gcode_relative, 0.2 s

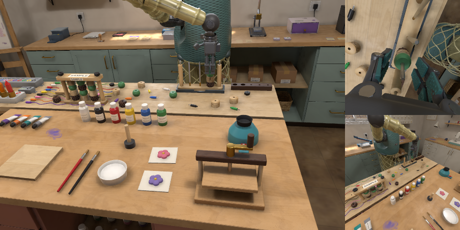R 557 1 965, 0 0 -100, -99 16 0, 58. Base. Camera 1854 -112 1467, -86 -7 -51, -4 100 -7

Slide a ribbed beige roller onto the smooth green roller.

G91 G1 X1.8 Y0.8 Z37.5
